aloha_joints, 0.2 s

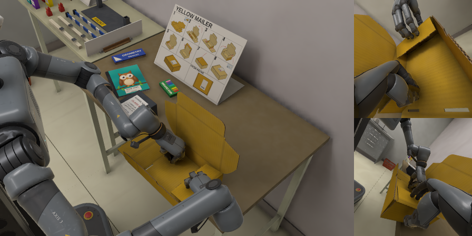R joints 18 59 -5 86 115 -90 -80, 511 -327 889, 5 34 -94, -1 94 34, 52, tips 17 14 123, 27 81 125, 6 85 125, -15 79 121. L joints 52 19 -70 97 26 -67 38, 518 -139 838, 11 10 -99, -68 74 0, 0, tips 14 -28 123, 23 -44 123, 6 -43 122, -14 -43 56. Torso joints 628. Base. Camera 232 -826 1833, 28 64 -72, 92 -40 0
[0.904, 0.337, -1.226, 1.700, 0.456, -1.161, 0.656, 0.00, 0.014, -0.028, 0.123, 0.023, -0.044, 0.123, 0.006, -0.043, 0.122, -0.014, -0.043, 0.056, 0.312, 1.022, -0.094, 1.507, 2.015, -1.566, -1.403, 0.55, 0.017, 0.014, 0.123, 0.027, 0.081, 0.125, 0.006, 0.085, 0.125, -0.015, 0.079, 0.121, 0.628, 0.000, 0.000, 0.000]

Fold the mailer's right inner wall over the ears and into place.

[0.883, 0.335, -1.243, 1.671, 0.436, -1.118, 0.659, 0.00, 0.017, -0.041, 0.120, 0.023, -0.040, 0.121, 0.006, -0.042, 0.121, -0.013, -0.043, 0.056, 0.450, 0.979, -0.168, 1.364, 2.001, -1.695, -1.463, 0.51, 0.017, 0.017, 0.123, 0.027, 0.077, 0.125, 0.006, 0.084, 0.125, -0.015, 0.079, 0.121, 0.626, 0.000, 0.000, 0.000]
